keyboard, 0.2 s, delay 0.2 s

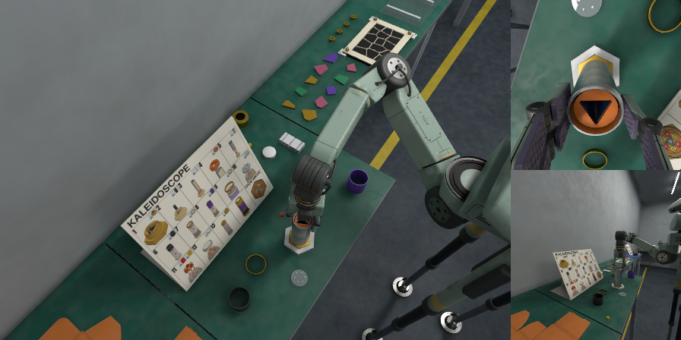R 103 948 419, 0 100 0, -98 0 18, 52. Base. Camera 1088, -2 85 52, 100 3 0

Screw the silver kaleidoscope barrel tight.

> z15
